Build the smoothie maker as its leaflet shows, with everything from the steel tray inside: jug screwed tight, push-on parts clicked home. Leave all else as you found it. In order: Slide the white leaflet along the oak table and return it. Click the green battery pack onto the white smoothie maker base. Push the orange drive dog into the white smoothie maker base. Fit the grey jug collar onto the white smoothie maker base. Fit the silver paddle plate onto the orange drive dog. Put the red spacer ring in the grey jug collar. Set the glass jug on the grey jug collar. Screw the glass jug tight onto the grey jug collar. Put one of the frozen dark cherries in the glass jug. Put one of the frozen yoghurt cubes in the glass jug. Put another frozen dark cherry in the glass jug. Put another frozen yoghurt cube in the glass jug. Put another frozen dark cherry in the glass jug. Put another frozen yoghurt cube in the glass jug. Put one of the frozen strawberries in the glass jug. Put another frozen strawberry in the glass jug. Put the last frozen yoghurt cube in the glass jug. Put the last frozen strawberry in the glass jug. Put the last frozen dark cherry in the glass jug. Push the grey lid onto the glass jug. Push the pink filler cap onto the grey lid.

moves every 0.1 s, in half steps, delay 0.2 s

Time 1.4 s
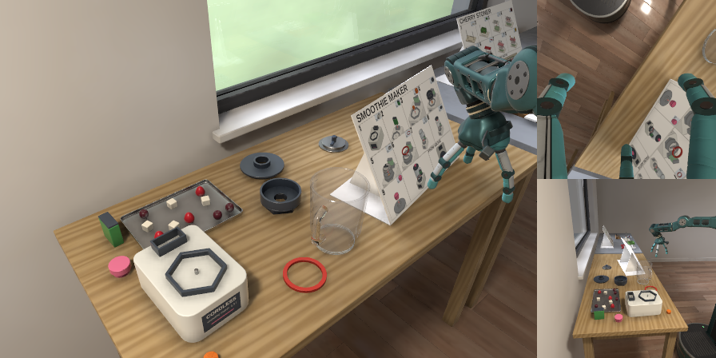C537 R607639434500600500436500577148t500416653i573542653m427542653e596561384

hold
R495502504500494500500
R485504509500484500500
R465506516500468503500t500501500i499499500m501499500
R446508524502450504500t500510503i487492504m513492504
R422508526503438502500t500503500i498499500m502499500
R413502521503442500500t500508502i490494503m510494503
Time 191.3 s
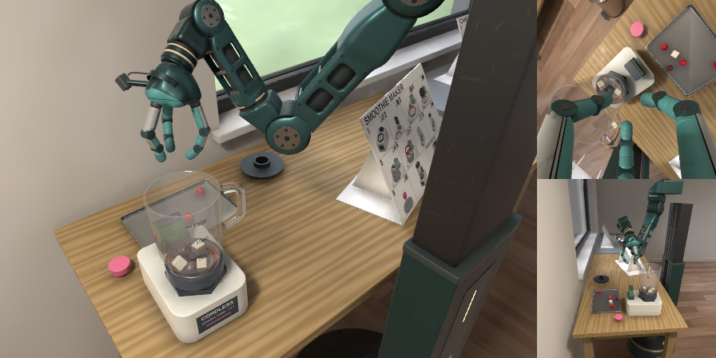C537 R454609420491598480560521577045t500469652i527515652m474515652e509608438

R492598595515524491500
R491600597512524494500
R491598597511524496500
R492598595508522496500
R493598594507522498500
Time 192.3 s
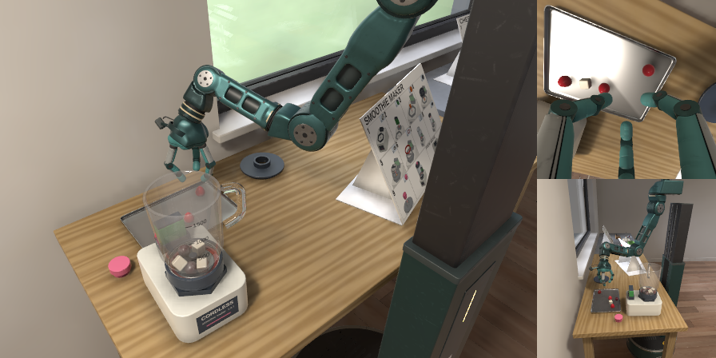C537 R450659471501600497589501546046t500469652i527516652m473515652e523613449

R497538536504510501500
R498518516
R499506504
hold
hold
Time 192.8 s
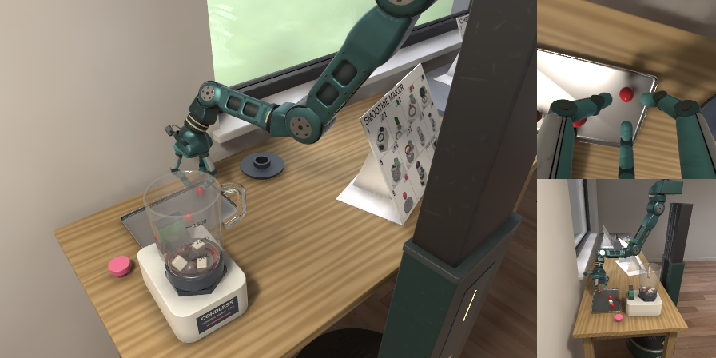C537 R450671482500600500593500537046t500469652i527516652m473515652e522612453

R498512503
R496524505
R498532503
R499532502
R500532500
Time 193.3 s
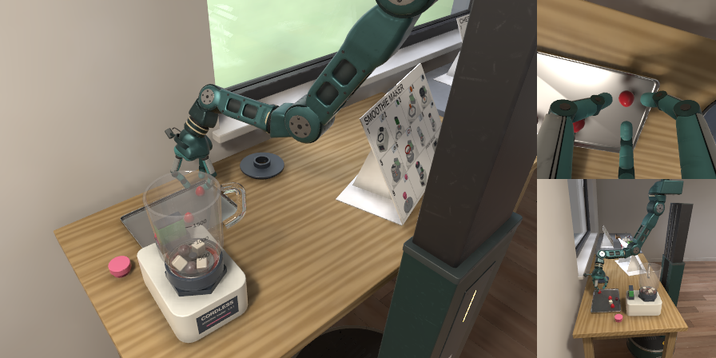C537 R449674483500600500593500537046t500469652i527516652m473515652e521611454

R500530500t500502500i498499500m502499500
R500524500t500508500i493496500m506496500
R500514500t500512500i490494500m510495500
R500506500t500512500i490494500m510494500
R500504500t500502500i496498500m504497500
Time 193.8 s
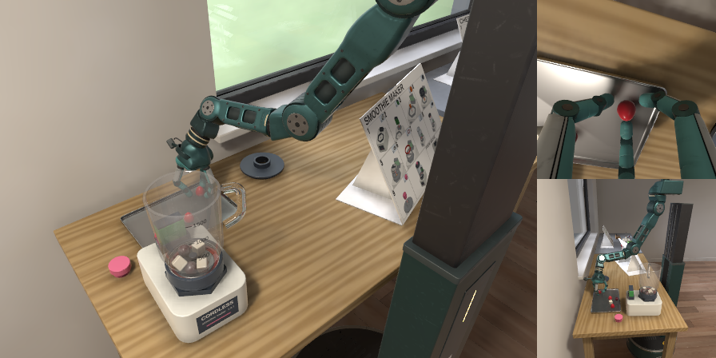C537 R449682483500600500593500537038t500473652i524514652m476514652e520610454

Rt500504498i495497498m505497498
Rt500507496i491495495m509495495
Rt500510496i488493494m511494494
hold
Rt500508497
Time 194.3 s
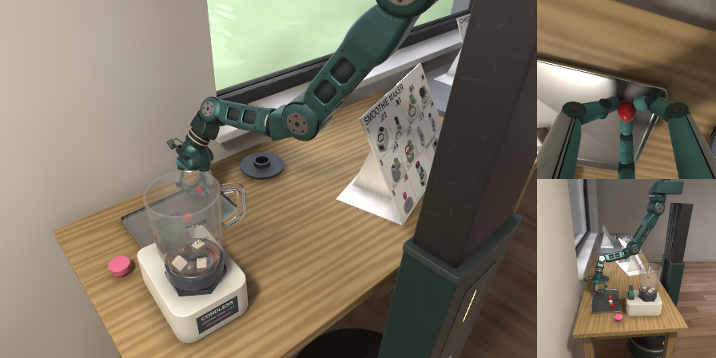C537 R449682483500600500593500537022t500481651i517510652m483510651e520610455

hold
R501500498
R501490498
R501476498
R498450493500498500500
R499426482500494500500
R497406455500490500500
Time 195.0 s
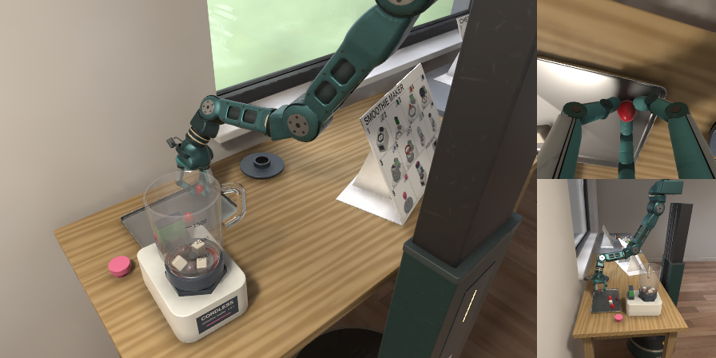C537 R449680483500600500593500537022t500482652i517510652m483510651e521611454

R498398430498486499500
R496398414498482499500
R495400408498480499500
R498402402498480499500
R498404402498480499500
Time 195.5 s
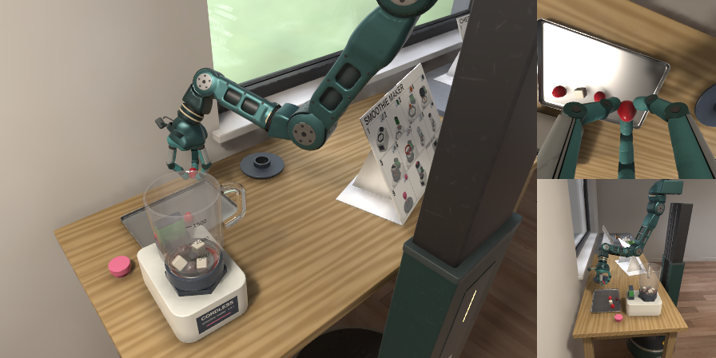C537 R449659472499600500589500545022t500482652i517510652m483510651e522613448

R499404400497480500500
R499404400496478502500
R499404400495478504500
R500406399492480504500
R501406397488480506500
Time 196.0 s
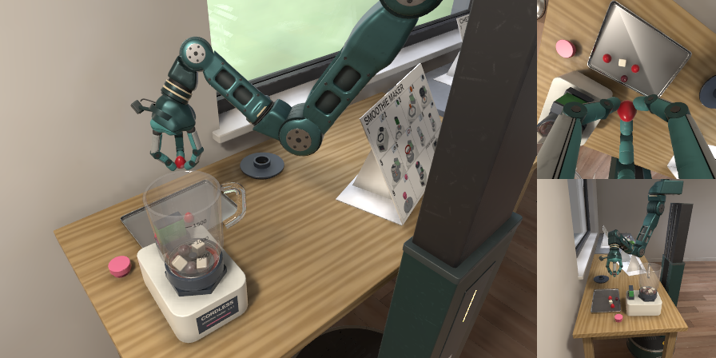C537 R448631444498600499578502562022t500482652i517510652m483510651e516611441

R505410395484476511500
R515418393482472514500
R524432387479468514500
R535458383473464515500
R541484385469462517500
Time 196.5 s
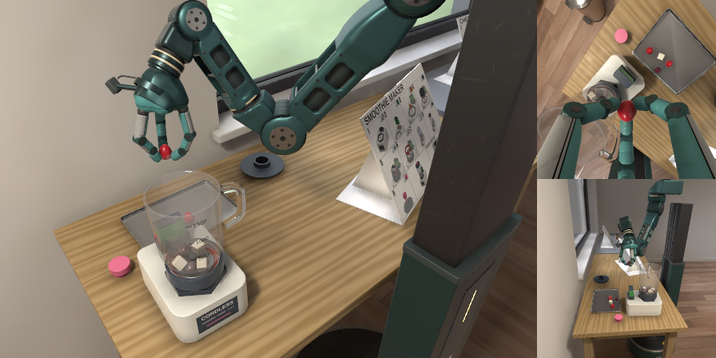C537 R450608417491599488563515576022t500482652i517510652m483510651e506606434

R535514409472468516500
R525534441477478513500t500506498i492495497m507495497
R512542471484490508500t500502499i497498499m503498499
R503540492t500499500i501500500m499500500
R499526502t500499500m499501500
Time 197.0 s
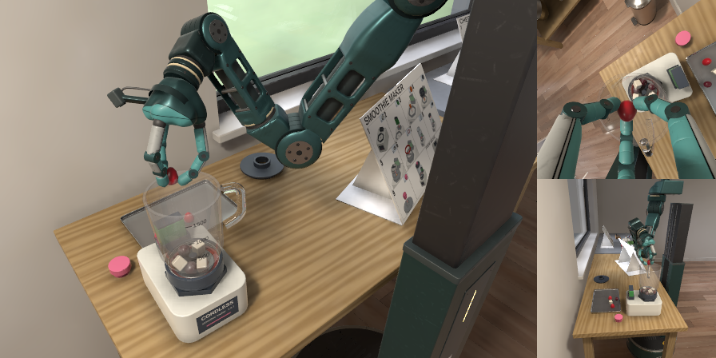C537 R458605391484592464536539584022t500482652i517510652m483510651e514611429

R499512502500500500500t500498500i502501500m498501500
Rt500498500
Rt500495500i504502500m496502500
Rt500495500i504502500
Rt500495500
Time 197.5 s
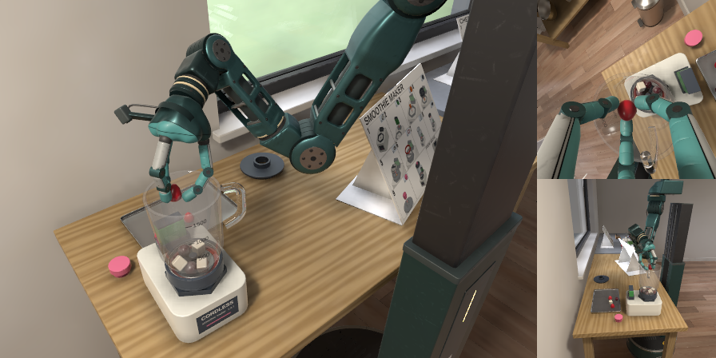C537 R458611390483590461535543584027t500479652i519511652m481511652e520614429

Ri502501500
Rm499501500
hold
R500490500
R500476500
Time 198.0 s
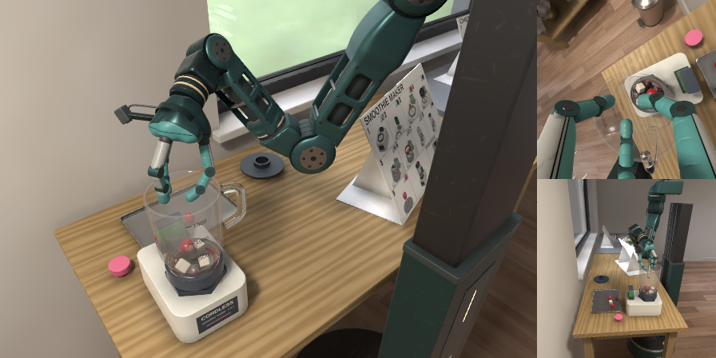C537 R458611390483591461535542584037t500473652i523513652m477513652e520614429

R495462506501500498500
R487454517505500496500
R470462545513500493500
R451478576521500486500t500498500i502501500m499501500
R441506593522502484500t500496500i504502500m496502500
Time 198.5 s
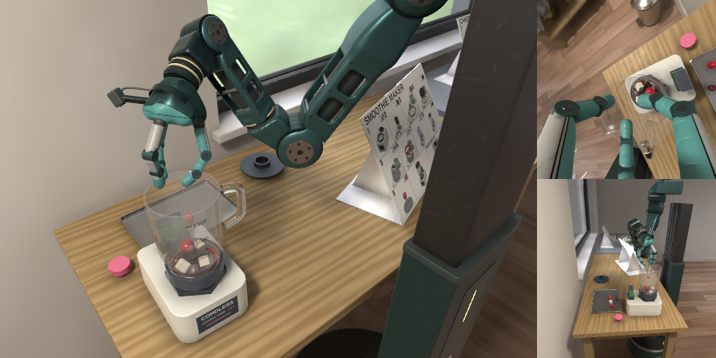C537 R457604391484591462535541584037t500473652i523513652m477513652e513611429

R441536593523502487500
R449570582521502489500
R459594567519502492500
R466610554516502495500
R470618548515502497500
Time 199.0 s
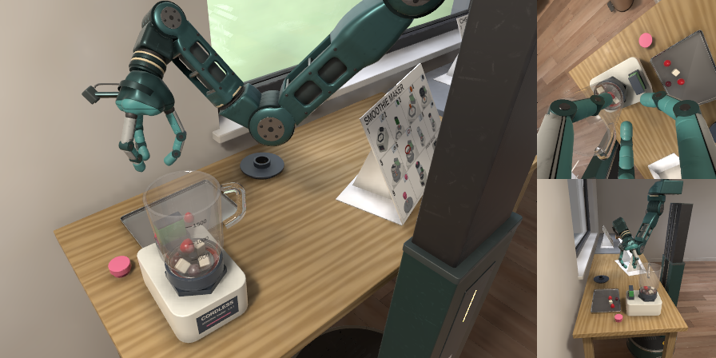C537 R443612415497598482540518590045t500469652i527515652m473516652e501602436

R471622544512502497500
R473622542511500499500
R474624543510502500500
R477624543510502500500
R481616538509502502500
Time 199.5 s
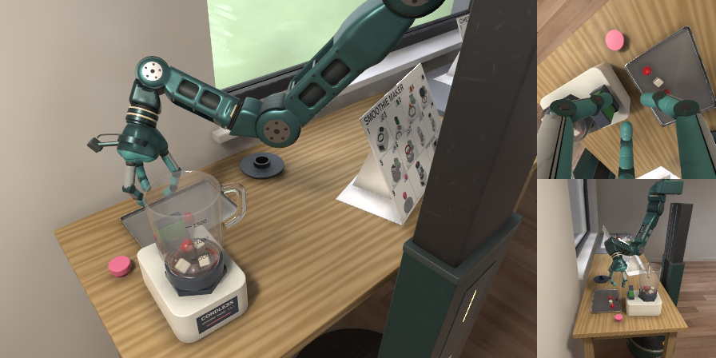C537 R435643428501600493541506591046t500469652i527515652m473516652e504604438

R481604534508502503500
R485580526506504505500
R489554517505502504500
R495528509
hold
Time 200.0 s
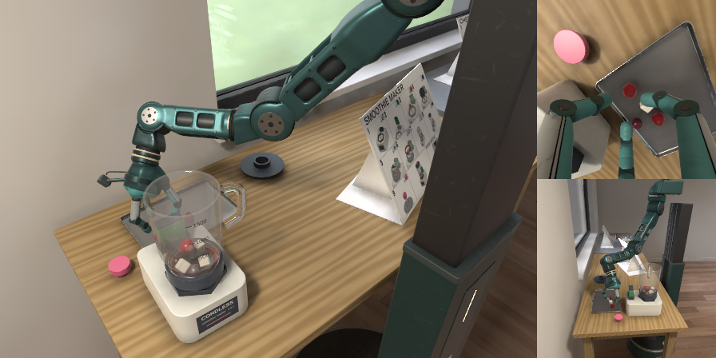C537 R431667436501600498543501590046t500469652i527515652m473516652e502602441

R501502498
hold
hold
R500508500502502501500
R500520500
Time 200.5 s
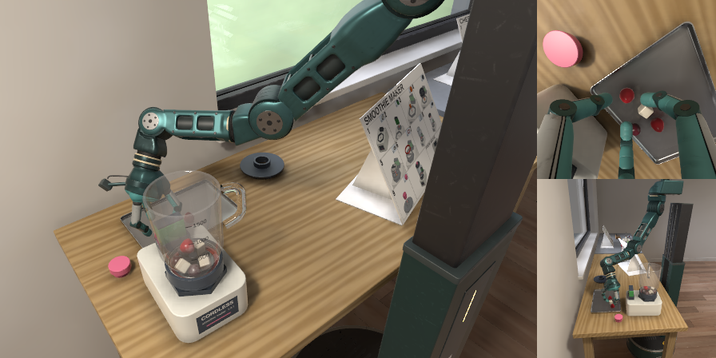C537 R430671437500600500544500590046t500469652i527515652m473516652e501601441

R500530500
R498532499
R500534500
R500534500
R500526500t500505500i495497500m504497500
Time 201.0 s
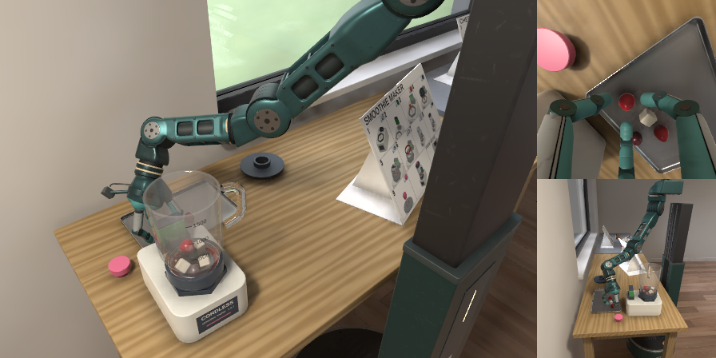C537 R430676437500600500544500590046t500469652i527515652m473516652e500600441

R500516500t500511500i490494500m509495500
R500508500t500511500m509495500
R500506500t500511500i490494500m510494500
Rt500501499i498499499m502499499
Rt500504498i494496497m506497497
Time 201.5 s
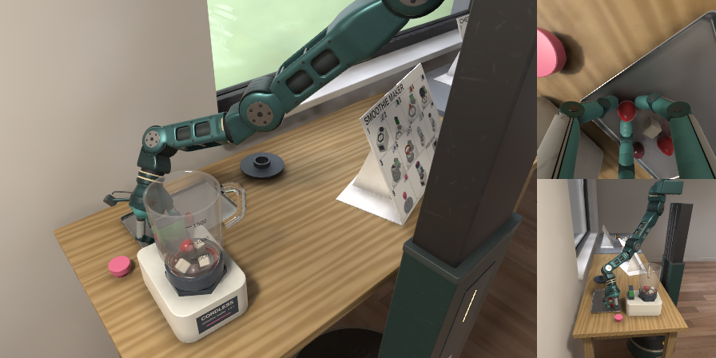C537 R430682437500600500544500590027t500479652i518511652m480511652e497597442

Rt500507496i490494494m510494494
Rt500509497i489494495m511494495
Rt500508497
Rt500507497
hold
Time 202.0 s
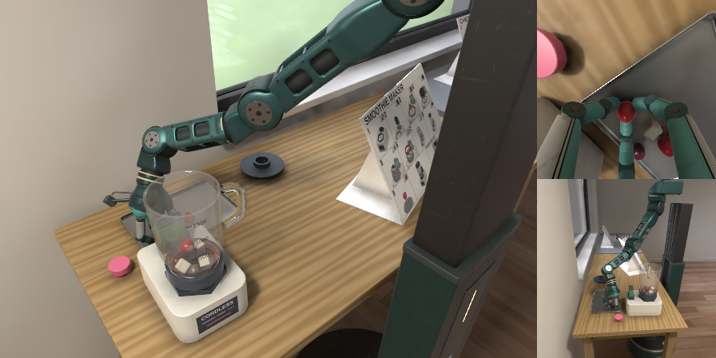C537 R430682437499600500544500590022t500481651i516509651m482510651e496596442

R502500501
R502494501
R502476501
R500456500
R503432492
R508406481
